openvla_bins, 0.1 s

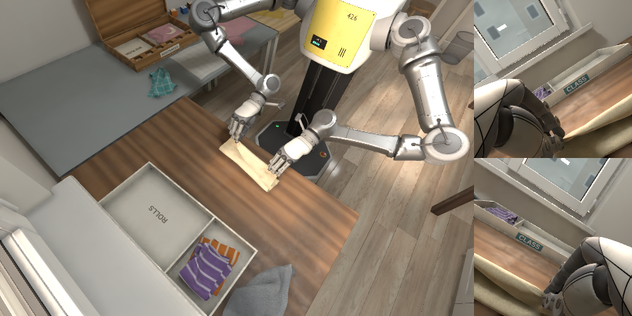R 7 -77 913, -29 80 53, -62 27 -74, 0, tips 18 49 132, 20 62 137, 6 56 134, -11 52 131. L 134 37 846, -43 67 61, 62 -27 74, 0, tips 18 -49 132, 25 -61 136, 6 -58 134, -11 -55 131. Base. Camera 774, 6 -56 -83

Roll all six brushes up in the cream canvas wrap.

129 128 129 126 127 129 0 128 128 128 128 128 128 128 128 128 128 128 128 129 128 129 126 127 128 0 128 128 128 128 128 128 128 128 128 128 128 128 128 128 128
